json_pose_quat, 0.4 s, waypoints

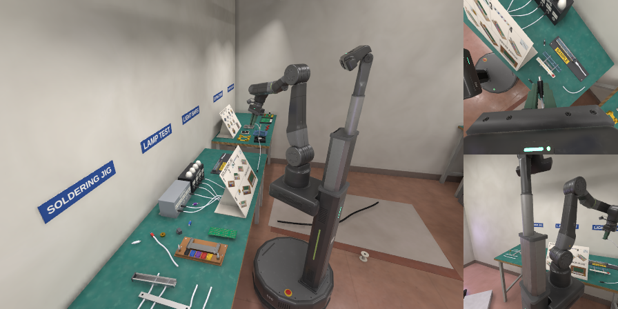R 492 -105 1175, 15 23 -96, 98 -14 12, 10. Base. Camera -454 1100 1666, 62 -65 -43, -73 -69 -1
{"arm": {"position": [0.492, -0.105, 1.175], "rotation": [0.039, -0.743, -0.655, -0.135], "gripper": 0.010}, "base": [0.000, 0.000, 0.000]}

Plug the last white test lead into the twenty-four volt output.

{"arm": {"position": [0.490, -0.108, 1.276], "rotation": [0.036, -0.830, -0.527, -0.179], "gripper": 0.000}}
